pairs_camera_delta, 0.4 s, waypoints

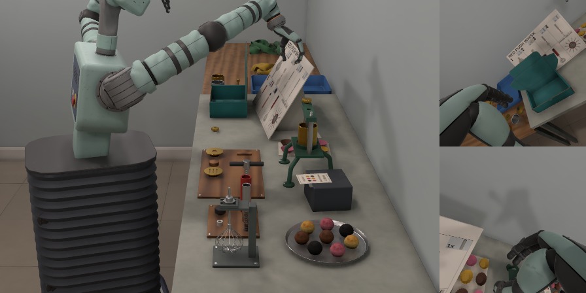R 239 -293 2070, 1 92 39, 83 21 -51, 36, tips 12 15 104, 18 64 105, 4 63 105. L -248 -521 2375, 1 92 38, -96 11 -25, 81, tips 13 10 103, 18 -89 104, 3 -90 105. Base. Camera 827, -1 -92 -39

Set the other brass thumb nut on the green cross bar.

R: position x=-107 y=+80 z=+86 rotation rx=-0.2 ry=-1.1 rz=-0.4 grip=+2 thumb thumb_x=+0 thumb_y=-1 thumb_z=+0 index index_x=+0 index_y=+1 index_z=+0 middle middle_x=+0 middle_y=+2 middle_z=+0 | L: position x=+0 y=+0 z=+0 | base forward=+0 left=+0 turn_left=+0.0
